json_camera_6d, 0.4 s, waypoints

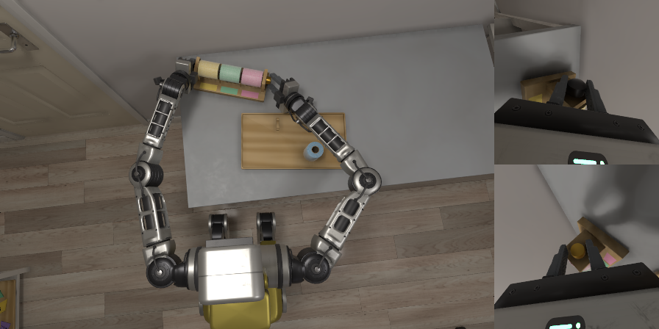R 95 -310 1101, -50 -68 55, -11 67 73, 35. L -207 -371 1113, 15 -61 78, 13 -76 -63, 33. Base. Camera 1905, -1 -16 -99
{"right": {"position": [0.095, -0.310, 1.101], "rotation": [0.862, -0.305, 0.405, -0.106, 0.671, 0.733], "gripper": 0.035}, "left": {"position": [-0.207, -0.371, 1.113], "rotation": [-0.980, -0.197, 0.035, 0.131, -0.765, -0.631], "gripper": 0.033}, "base": [0.000, 0.000, 0.000]}

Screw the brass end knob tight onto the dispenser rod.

{"right": {"position": [0.095, -0.311, 1.101], "rotation": [0.846, -0.209, 0.490, -0.138, 0.803, 0.580], "gripper": 0.021}, "left": {"position": [-0.208, -0.371, 1.114], "rotation": [-0.980, -0.196, 0.034, 0.099, -0.627, -0.773], "gripper": 0.000}, "base": [0.000, 0.000, 0.000]}
